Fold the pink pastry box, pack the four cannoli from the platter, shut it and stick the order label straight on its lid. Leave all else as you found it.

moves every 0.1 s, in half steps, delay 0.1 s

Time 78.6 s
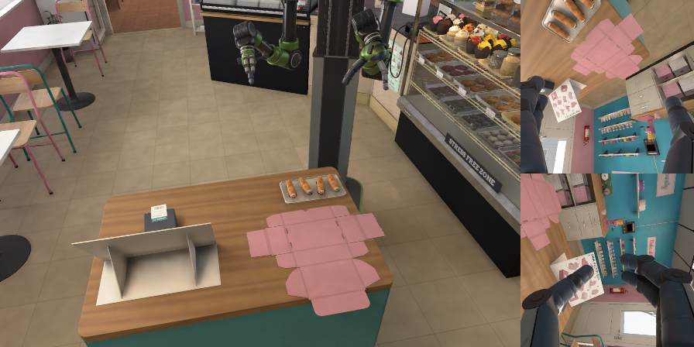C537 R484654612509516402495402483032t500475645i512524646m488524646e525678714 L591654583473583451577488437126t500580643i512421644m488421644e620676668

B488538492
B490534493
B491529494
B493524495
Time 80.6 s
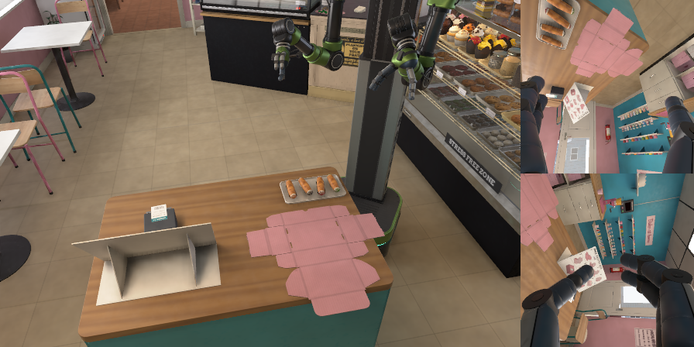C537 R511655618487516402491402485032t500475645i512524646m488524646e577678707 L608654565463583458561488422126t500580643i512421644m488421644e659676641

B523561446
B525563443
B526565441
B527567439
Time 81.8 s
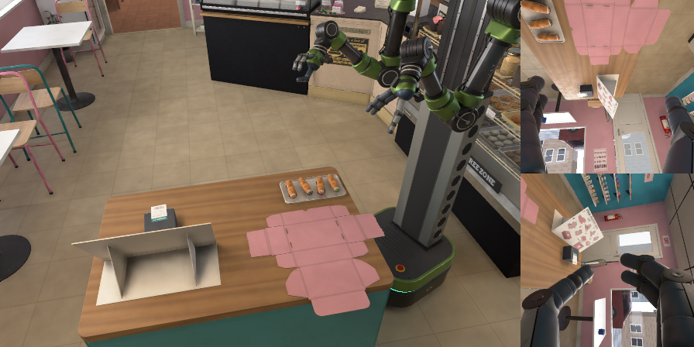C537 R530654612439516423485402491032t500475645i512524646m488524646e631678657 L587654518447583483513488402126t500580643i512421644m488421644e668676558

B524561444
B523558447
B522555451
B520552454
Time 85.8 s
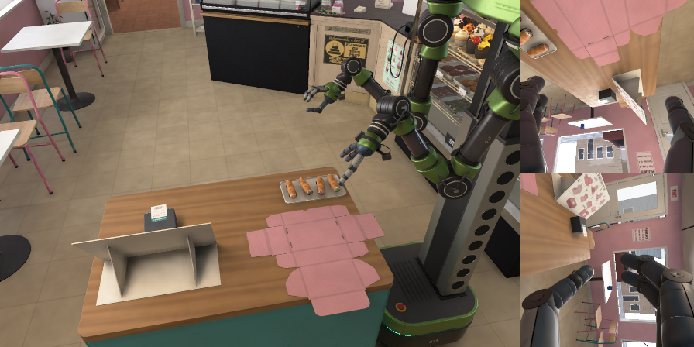C537 R540684604414516452483402498032t500475645i512524646m488524646e652706606 L556684495444583504475488404126t500580643i512421644m488421644e649704500

R502550499e498552501 L502550499e498552501
R502550499e498552501 L502550499e498552501
R502550499e498552501 L503552501e500552500
R502550499e498552501 L502550499e498552501
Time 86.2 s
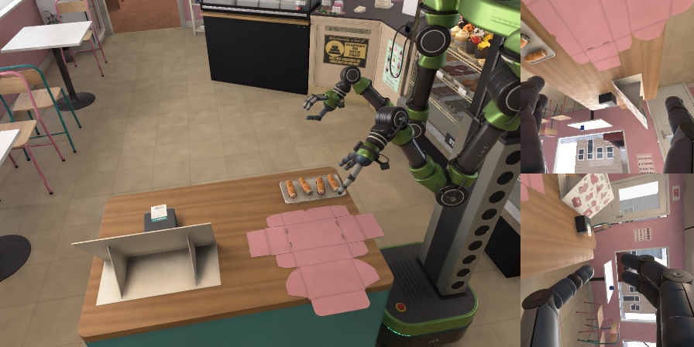C537 R540694604414516452483402498032t500475645i512524646m488524646e652715606 L556694495444583504475488404126t500580643i512421644m488421644e649713500

R502548499e498552501 L502548499e498552501
R502550499e498552501 L504550499e500552500
R502550499e498552501 L504550499e500552500
R502552499e500552500 L503552501e502552499
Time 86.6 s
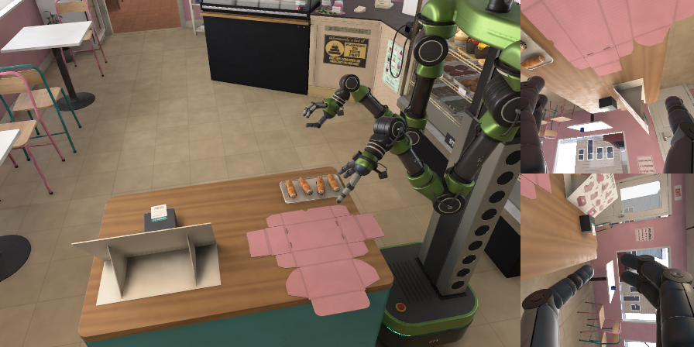C537 R540703604414516452483402498032t500475645i512524646m488524646e652724606 L557703495444583504475488404126t500580643i512421644m488421644e649722500

R502550499e500552500 L502550499e498550501
R503548501e498552501 L502548499e498550501
R503548501e498552501 L502548499e498550501
R502548499e498552501 L502550499e498550501
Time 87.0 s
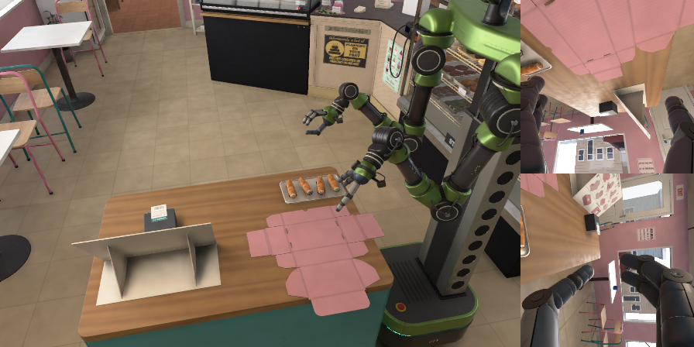C537 R540712604414516452483402498032t500475645i512524646m488524646e652733606 L557712495444583504475488404126t500580643i512421644m488421644e649730500

R504550499e500552500 L503550501e500552500
R504548499e498552501 L502550499e498552501
R502550499e498552501 L502550499e498552501
R502550499e498552501 L502550499e500552500
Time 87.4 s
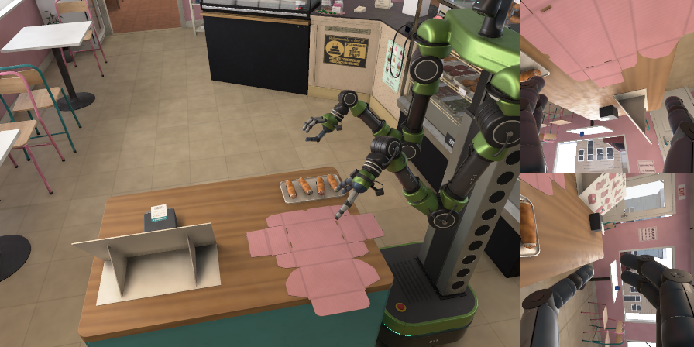C537 R540720604414516452483402498032t500475645i512524646m488524646e652742606 L557719495444583504475488404126t500580643i512421644m488421644e649739500

R502552499e500552500 L502552499e500552500
R502550499e500552500 L502552499e500552500
R502550499e498552501 L502550499e500552500
R502548499e498552501 L503548501e498552501
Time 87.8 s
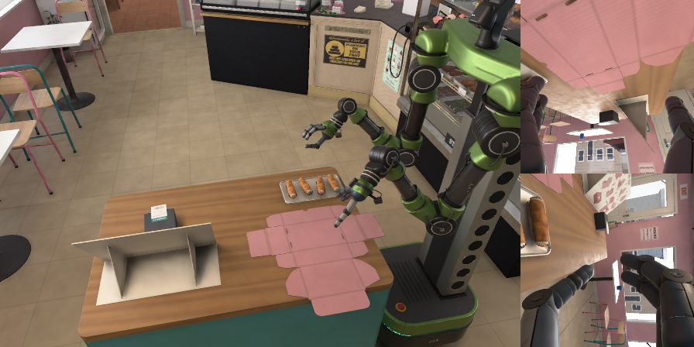C537 R540730603414516452483402498032t500475645i512524646m488524646e652751606 L556730495444583504475488404126t500580643i512421644m488421644e649748500

R502544499e494552502 L503544501e494550500
R503536501e491550504 L502536499e488548503
R503526501e493540503 L502528499e490536502
R502518499e496524501 L502518499e494524500
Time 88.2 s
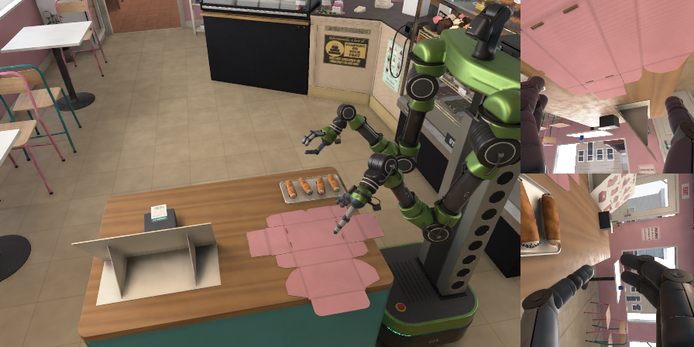C537 R540737604414516452483402498032t500475645i512524646m488524646e651760606 L556737495444583504475488404126t500580643i512421644m488421644e648757500

hold
hold
hold
L455508505502494495500
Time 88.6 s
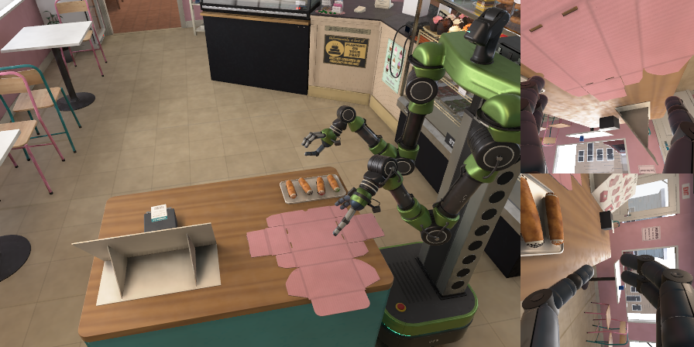C537 R540739603414516452483402498032t500475645i512524646m488524646e650763606 L557739495444583504475488404126t500580643i512421644m488421644e647760500

L406514511503488490500
L367518516506484487500
L358522517506482487500
R503500501 L358524517505480485500
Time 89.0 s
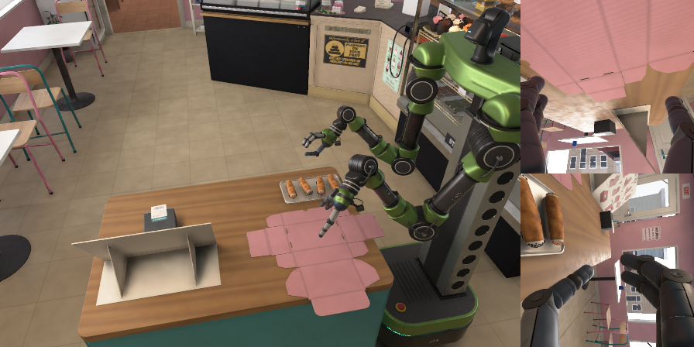C537 R540739603414516452483402498032t500475645i512524646m488524646e650763606 L544741496448586503479491403126t500580643i512421644m488421644e636756502

L360526516505478485500
L362530516507476484500
L362538516508474482500
L368544513510472481500
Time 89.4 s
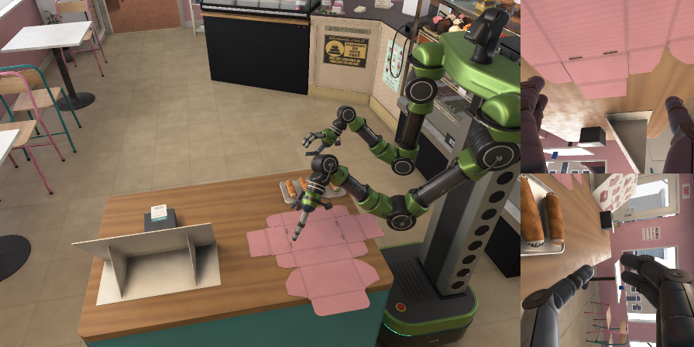C537 R540739604414516452482402498032t500475645i512524646m488524646e651763606 L516747500458591500493496400126t500580643i512421644m488421644e615745506

L377550514509472479500
L397552511508472482500
L418556509506476483500
L438570507505482490500
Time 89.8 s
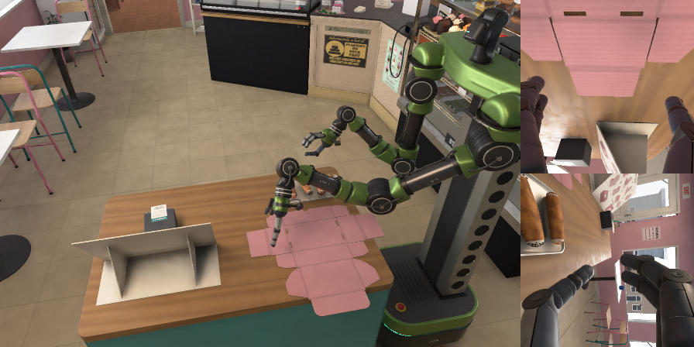C537 R540739604414516452482402498032t500475645i512524646m488524646e651763606 L495756502470595498510501400126t500580643i512421644m488421644e595726508

L451586506
L469572504
L486542501
hold
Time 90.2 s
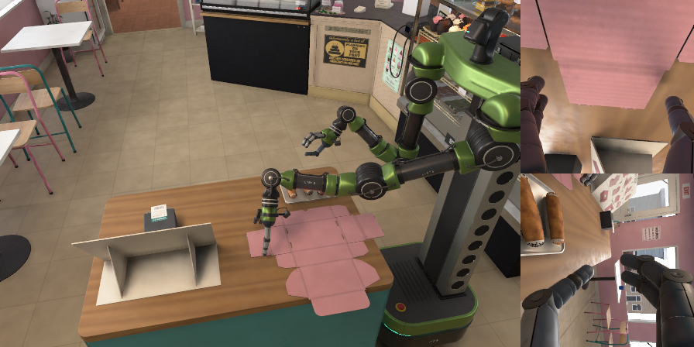C537 R540739604414516452482402498032t500475645i512524646m488524646e651763606 L487768503474597498516502401126t500580643i512421644m488421644e585709509

hold
hold
hold
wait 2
L506498498
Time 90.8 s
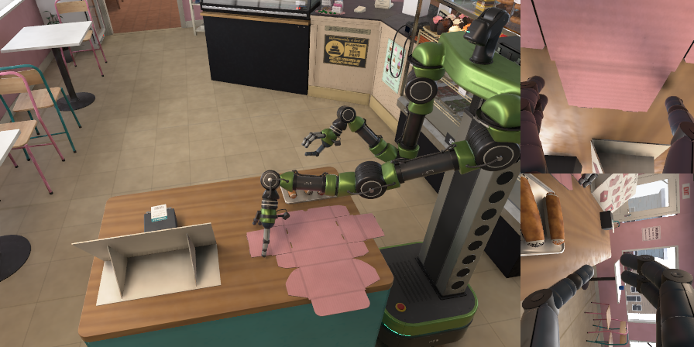C537 R540739604414516452482402498032t500475645i512524646m488524646e651763606 L487769503474596498515502401126t500580643i512421644m488421644e584708509

hold
hold
L504496499
hold
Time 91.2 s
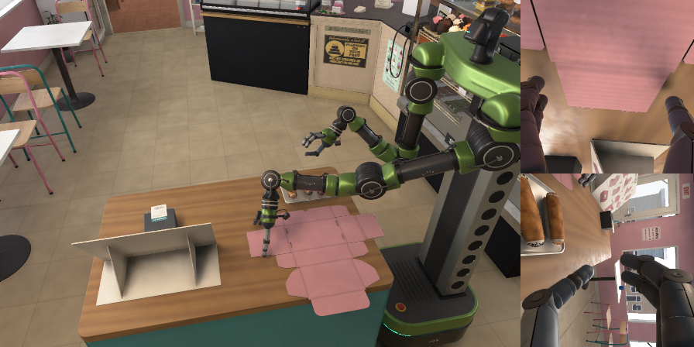C537 R540739604414516452483402498032t500475645i512524646m488524646e651763606 L487769503474596498515502401126t500580643i512421644m488421644e585709509

hold
L504500500
L504504499
L504508499
L504510499
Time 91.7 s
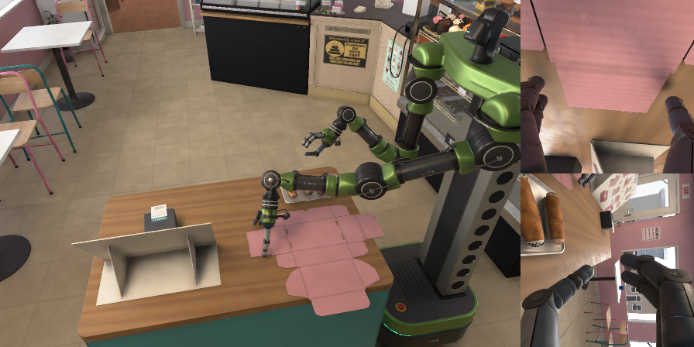C537 R540739604414516452483402498032t500475645i512524646m488524646e651763606 L487770503474596498515502401126t500580643i512421644m488421644e585709509

L504510499
L506510498
L506510498
L506512498
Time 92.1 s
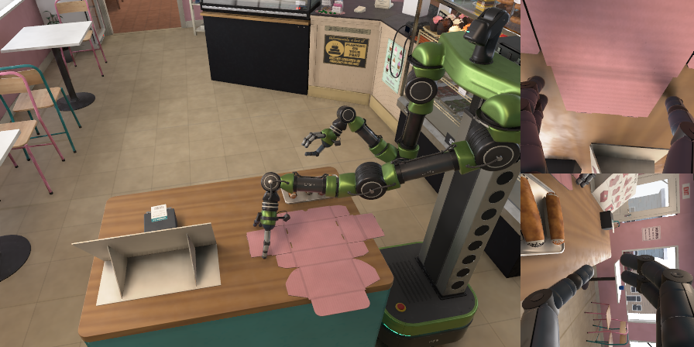C537 R540739604414516452483402498032t500475645i512524646m488524646e651763606 L487772503474596498515502401126t500580643i512421644m488421644e585709509

L503510497
L503510497
L504498499i500501500
hold
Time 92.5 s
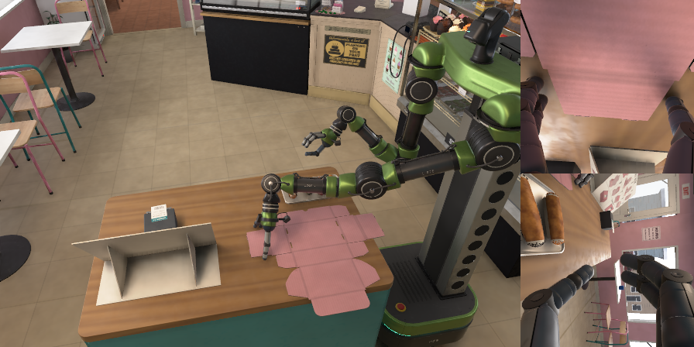C537 R540739604414516452483402498032t500475645i512524646m488524646e651763606 L487773503473596498515502401126t500580642i512420644m488421644e585709509

hold
hold
hold
Li500502501
Lm500503501
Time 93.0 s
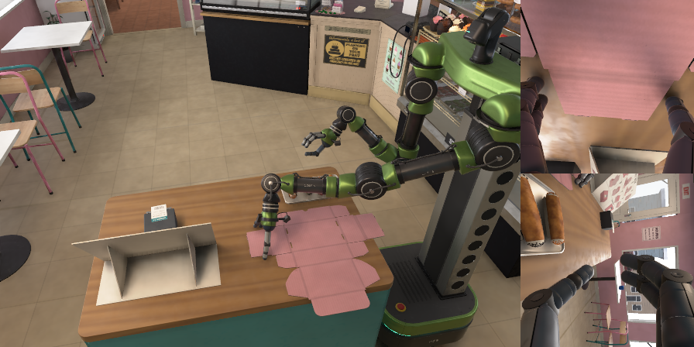C537 R540739604414516452483402498032t500475645i512524646m488524646e651763606 L487773503474596498515502401126t500580642i512421643m488421644e585709509

L503498497502500499500t500492503i500510503m500507503
Lt500490503
L505498496
L505502496m500505501
L513502506502508499500t500494502i500506502m500504501
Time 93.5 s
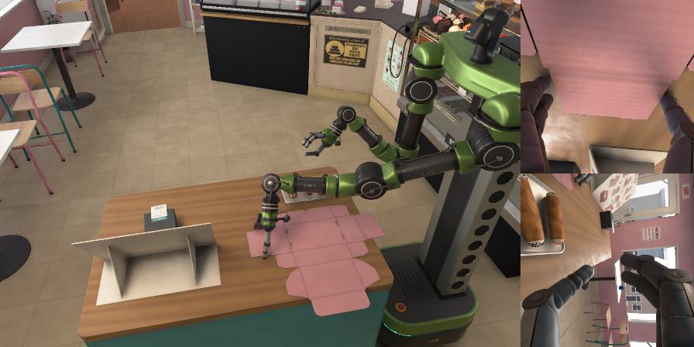C537 R540739604414516452483402498032t500475645i512524646m488524646e651763606 L487773502474597498515502401126t500574644i512427645m488426646e585709509

L523504521501522497500t500491503i500509503m500506502
L535504535500536500500t500490503i500509502m500505501
L542504541500542500500t500492503i500506502m500503501
L545506543500544500500i500506502
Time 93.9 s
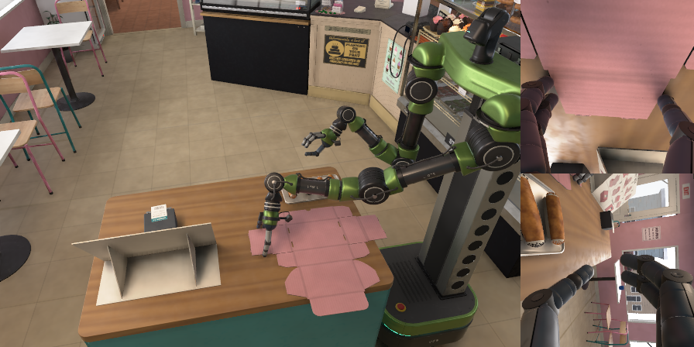C537 R540739604414516452482402498032t500475645i512524646m488524646e651763606 L490772505474597501506503400122t500571645i512430646m488433648e589717509

L547506542502544499500t500494502
L553506541502544499500i500508502
L561506545502544499500
L567506545500544500500i500507502
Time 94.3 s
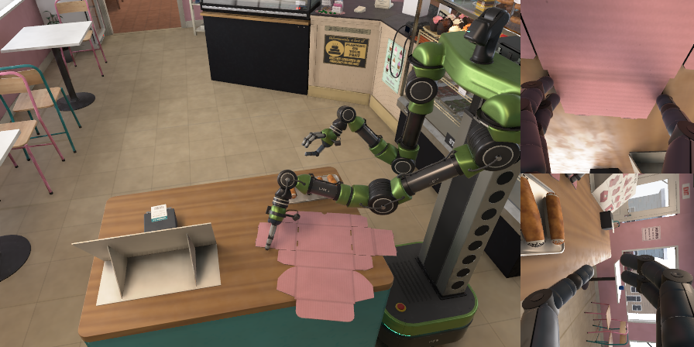C537 R540739604414516452483402498032t500475645i512524646m488524646e651763606 L497772513475597507480502402121t500570646i512430646m488434649e599730510

L571506545499544498500
L575506543499544498500
L579506542501544497500
L582506539502544499500
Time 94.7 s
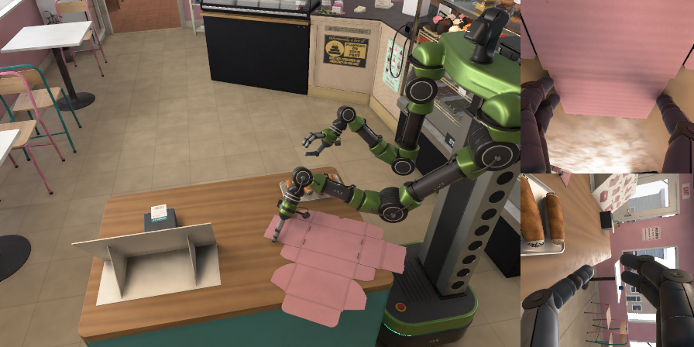C537 R540739604414516452483402498032t500475645i512524646m488524646e651763606 L509772521478597513456502410121t500570646i512430646m488434649e610741510

L586506537500544500500
L589506534500544500500
L590506531499544498500
L591506529499544498500
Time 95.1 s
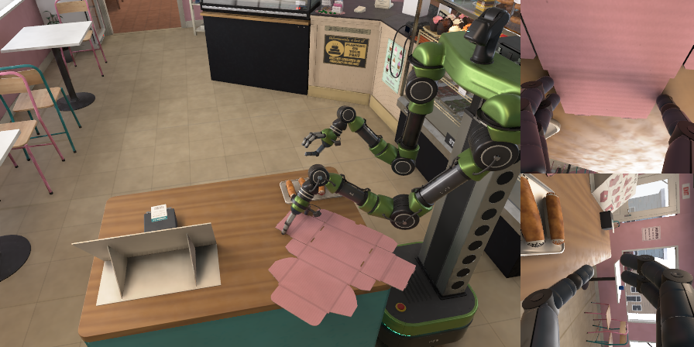C537 R540739604414516452483402498032t500475645i512524646m488524646e651763606 L521772526481597518437502422121t500570646i512430646m488434649e622749509

L592506526499544498500
L593506523500544500500
L594506521502544499500
L596506520502544499500
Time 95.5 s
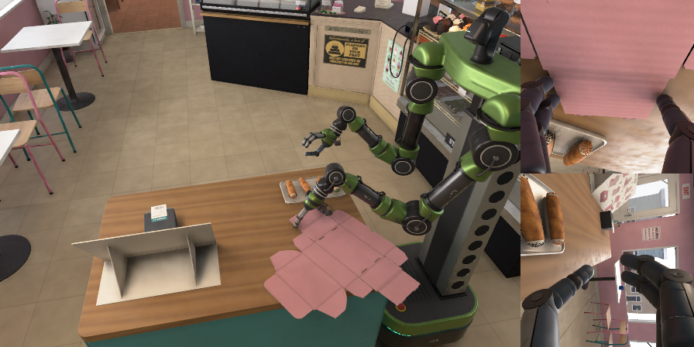C537 R540739604414516452483402498032t500475645i512524646m488524646e651763606 L538772532487597522418502443121t500570646i512430646m488434649e634755507

L597506518499544498500i500508502
L596506514499544498500i500507502
L594506510499544498500
L595506506500544500500
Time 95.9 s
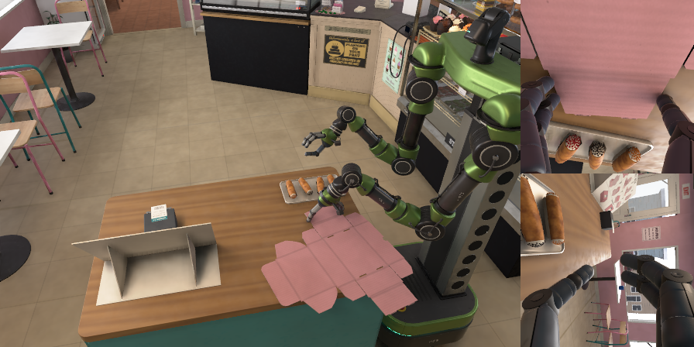C537 R540739604414516452483402498032t500475645i512524646m488524646e651763606 L551772535492597525407502462121t500570646i512430646m488434649e646759504

L595506501502544499500i500507502
L575504499502534499500
hold
L519506499499508498500
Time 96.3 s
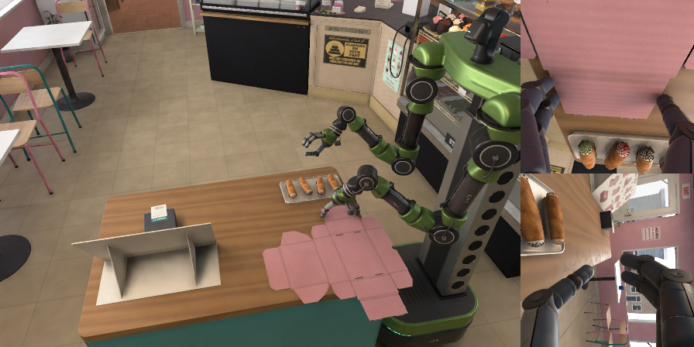C537 R540739604414516452483402498032t500475645i512524646m488524646e650763606 L568772536499597526401502489121t500570646i512430646m488434649e657762501

L506506500499504498500
hold
hold
L502498499500500500500
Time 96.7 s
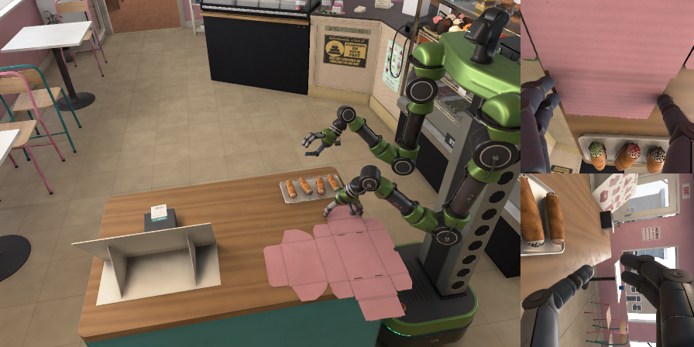C537 R540739604414516452483402498032t500475645i512524646m488524646e650763606 L570772536500597526400502492121t500570646i512430646m488434649e658762500

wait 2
Lt500495501
hold
Li500507502
Lt500494502i500506502
L502500499i500505502
hold
Lt500496501i500504501m500500499
Lt500501500i500499500m500495498
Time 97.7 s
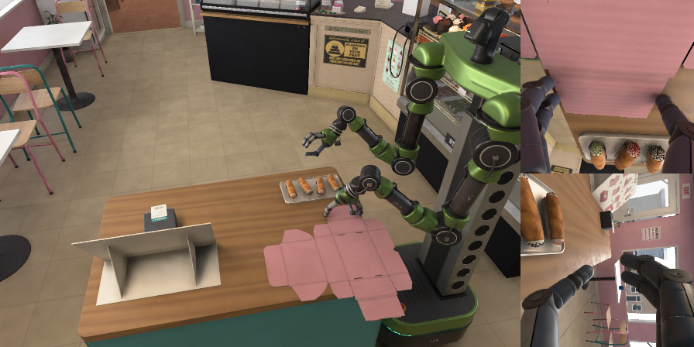C537 R540739604414516452483402498032t500475645i512524646m488524646e650763606 L570772536500597526400502492119t500569646i512431647m488434649e658762500

Lt500508498i500494498m500490496
Lt500511497i500491497m500488496
Lt500510497i500492497
Lt500505498
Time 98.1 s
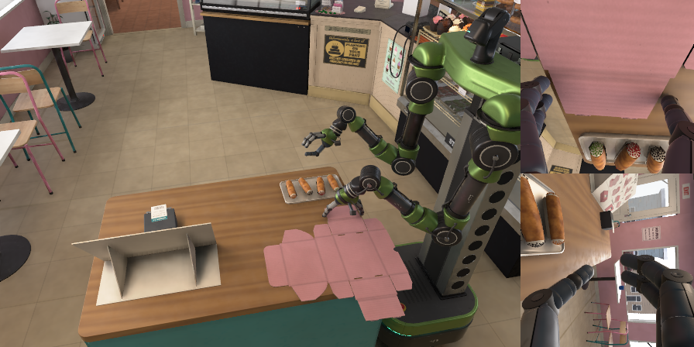C537 R540739604414516452482402498032t500475645i512524646m488524646e650763606 L570772536500597526400502492126t500577644i512424645m488424645e658762500

hold
Li500499500
L502490499500500506500
L504470500497502520500
L507448502496502534500
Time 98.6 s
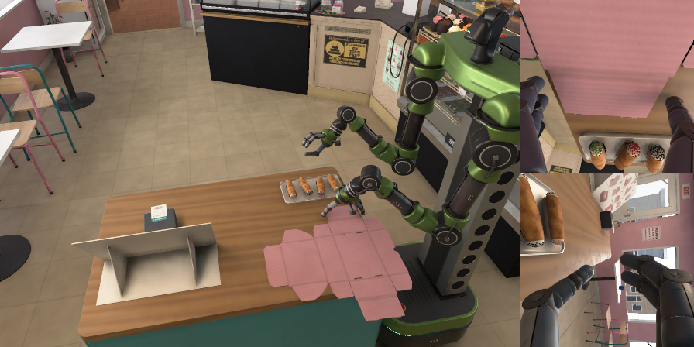C537 R540739604414516452482402498032t500475645i512524646m488524646e650763606 L570771536498597526400500492126t500580643i512421644m488422644e659762500

L509434501495500541500
L509426501494500545500
L508424499494500545500
L506432498495500541500
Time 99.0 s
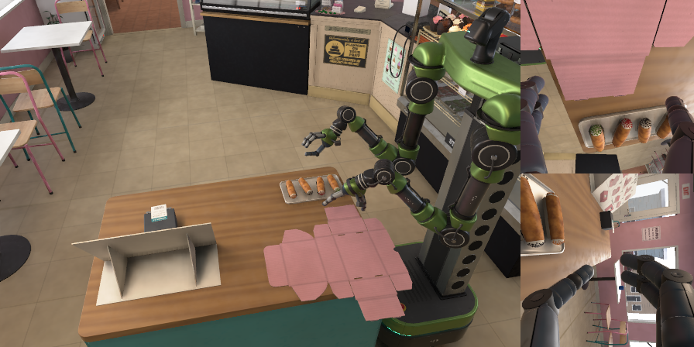C537 R540739604414516452483402498032t500475645i512524646m488524646e651763606 L571760536475594522403476493126t500580643i512421644m488422644e665763498

L504456499498500527500
hold
hold
hold
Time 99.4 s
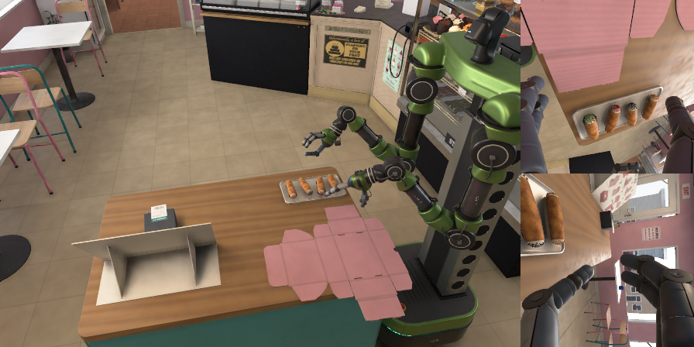C537 R540739604414516452483402498032t500475645i512524646m488524646e650763606 L571753536461590521408462494126t500580643i512421644m488422644e670763496

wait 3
R502496499 L502496499
R502488499e500490500 L502488499e500490500
R502478499e500480500 L502478499e500480500
R502468499e500468500 L503468501e502468499
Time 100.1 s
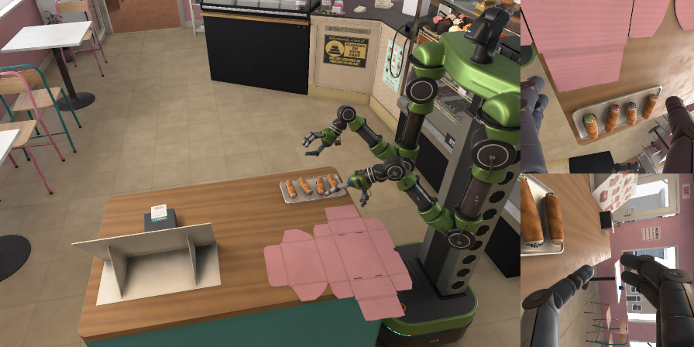C537 R540739604414516452482402498032t500475645i512524646m488524646e650762606 L571752536461590521408462494126t500580643i512421644m488422644e670762496

R502458499e502458499 L503460501e502458499
R502450499e500450500 L502450499e500450500
R502440499e496446501 L502442499e496446501
R502432499e491446504 L502434499e491446504
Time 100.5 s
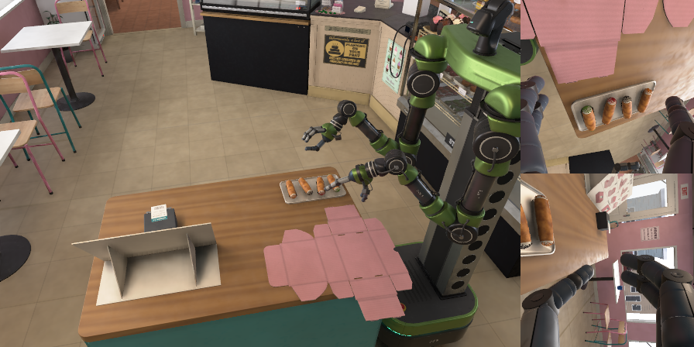C537 R540731604414516452483402498032t500475645i512524646m488524646e650756606 L571745536461590521408462494126t500580643i512421644m488422644e670756496

R502436499e493448503 L502436499e493448503
R502442499e496448501 L502442499e496448501
R502448499e500448500 L502448499e500448500
R502446499e500448500 L502448499e500448500
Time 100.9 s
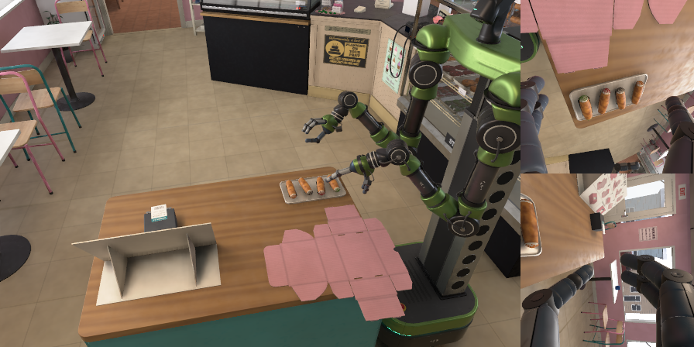C537 R540721604414516452483402498032t500475645i512524646m488524646e649747606 L571735536461590521408462494126t500580643i512421644m488422644e669747497

R502446499e500448500 L502446499e498448501
R502448499e500448500 L502448499e500448500
R502446499e500448500 L502446499e500448500
R503448501e502448499 L502448499e502448499
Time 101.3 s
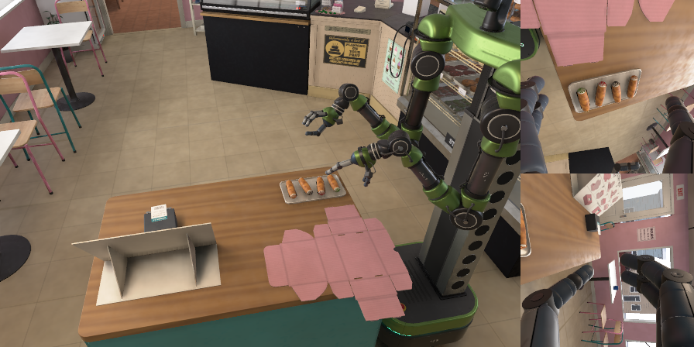C537 R540711604414516452483402498032t500475645i512524646m488524646e649738607 L571725536461590521408462494126t500580643i512421644m488422644e669738497

R504446500e500448500 L502446499e500448500
R504448499e500448500 L502448499e500448500
R502448499e500448500 L502450499e500448500
R502446499e500448500 L502448499e500448500
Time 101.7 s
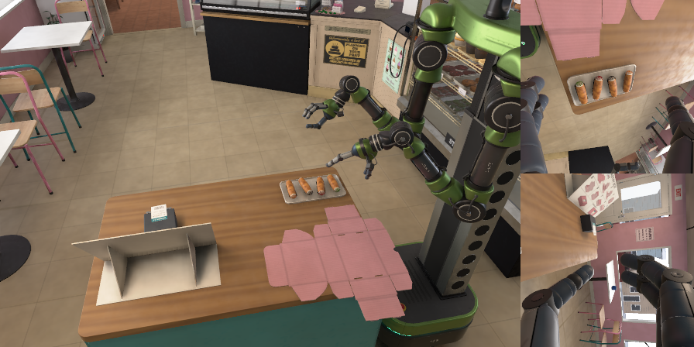C537 R540702604414516452482402498032t500475645i512524646m488524646e649729606 L571716536461590521408462494126t500580643i512421644m488422644e669729497

R502448499e500448500 L502448499e502448499
R502446499e500448500 L502446499e500448500
R502446499e498448501 L502444499e498448501
R502446499e500448500 L504448500e500448500
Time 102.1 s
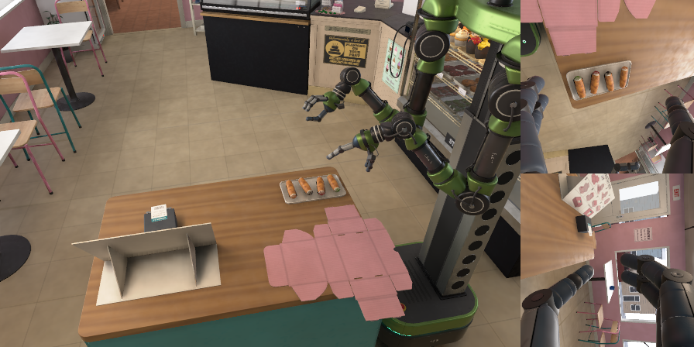C537 R540694604414516452482402498032t500475645i512524646m488524646e649719606 L571708536461590521408462494126t500580643i512421644m488422644e669720497

R504448499e500448500 L504448500e500448500
R504448499e502448499 L504450499e502448499
R504446499e500448500 L502446499e498448501
R502444499e498448501 L502446499e498448501
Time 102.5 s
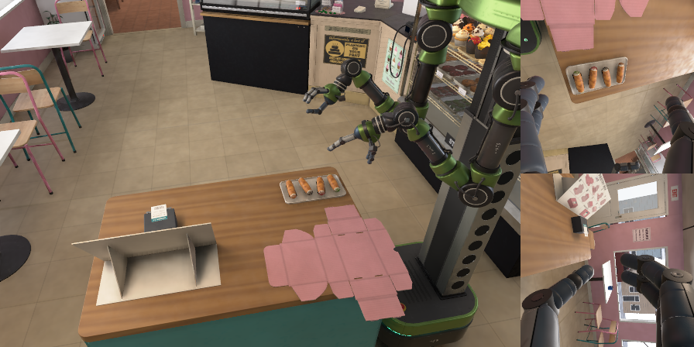C537 R540684604414516452482402498032t500475645i512524646m488524646e649711606 L571698536461590521408462494126t500580643i512421644m488422644e669711497

R502446499e498448501 L502446499e498448501
R502448499e500448500 L502448499e500448500
R502448499e500448500 L502448499e500448500
R502448499e502448499 L502448499e502448499
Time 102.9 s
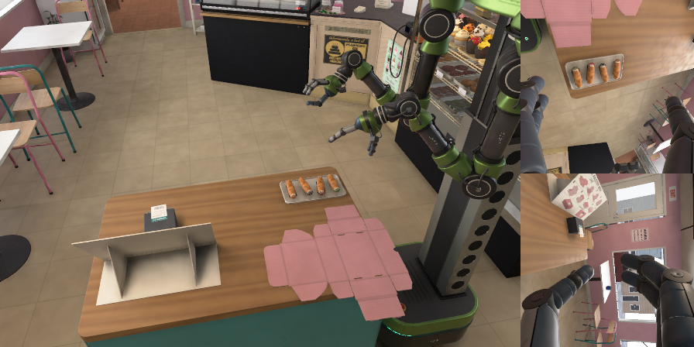C537 R540675604414516452482402498032t500475645i512524646m488524646e649702607 L571689536461590521408462494126t500580643i512421644m488422644e669702497

R502452499e504448499 L502452499e506448498
R504460499e509448496 L504460499e509448496
R504470500e507460497 L504472499e509460496
R504482500e504476499 L504482499e506476498
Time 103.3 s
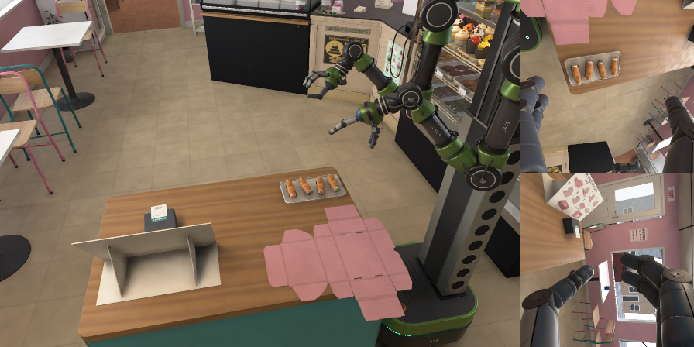C537 R540668604414516452482402498032t500475645i512524646m488524646e650692606 L571681536461590521408462494126t500580643i512421644m488422644e669692497

hold
R502496499
hold
hold
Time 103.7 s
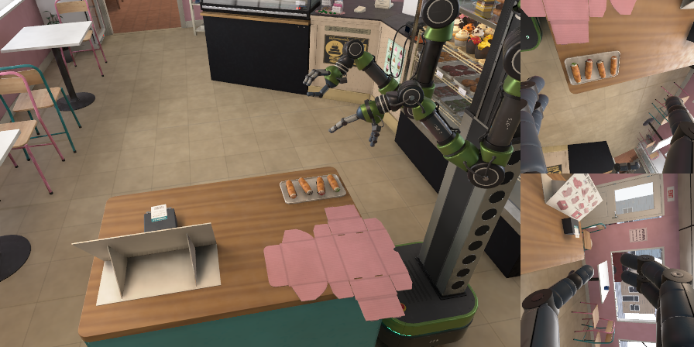C537 R540666604414516452482402498032t500475645i512524646m488524646e651690606 L571680536461590521408462494126t500580643i512421644m488422644e670690496

hold
hold
B499506500
B496518499
B493532499
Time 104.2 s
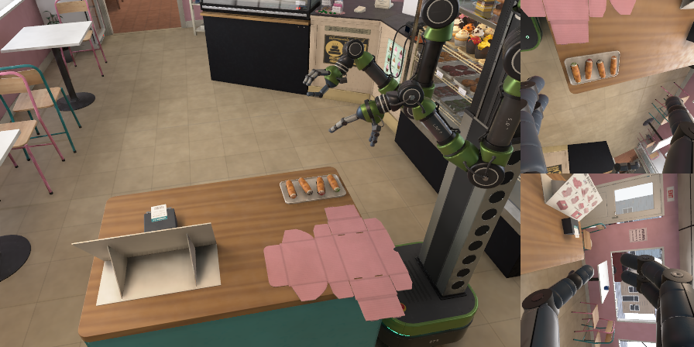C537 R540666604414516452482402498032t500475645i512524646m488524646e651690605 L571680536461590521408462494126t500580643i512421644m488422644e670690495

B491544499
B489553499
B488559498
B487561498
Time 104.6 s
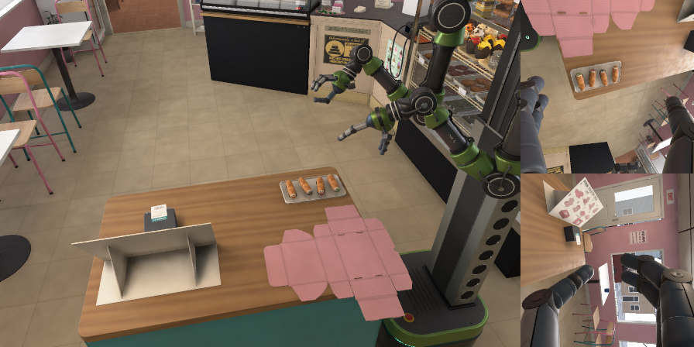C537 R546666587414516452483402498032t500475645i512524646m488524646e658690589 L577680519461590521408462494126t500580643i512421644m488422644e677690479

B488559498
B489554499
B491545499
B493534499
